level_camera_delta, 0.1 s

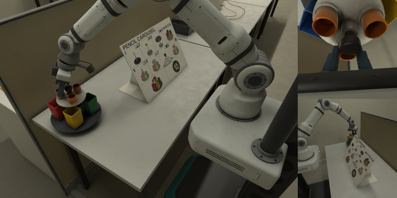R -361 544 673, -40 91 -6, 14 0 -99, 31. Base. Camera 703, 0 66 75, 100 1 0

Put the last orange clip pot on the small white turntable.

R500506500500500500495 B500500500
